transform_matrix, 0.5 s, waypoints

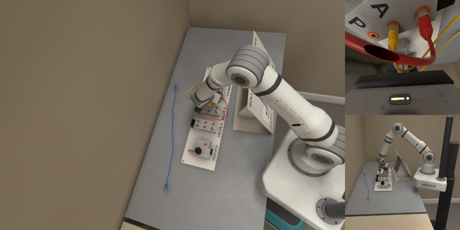R 559 -96 919, 3 -66 -75, 100 4 0, 24. Base. Camera 229 406 1940, 39 -23 -89, -78 -60 -19
matrix: -0.026 0.999 0.026 0.559 0.752 0.037 -0.658 -0.096 -0.659 0.002 -0.753 0.919; gripper: 0.024
base: 0.000 0.000 0.000

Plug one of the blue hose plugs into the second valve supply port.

matrix: -0.356 0.931 0.082 0.593 0.688 0.320 -0.651 -0.037 -0.633 -0.175 -0.754 0.991
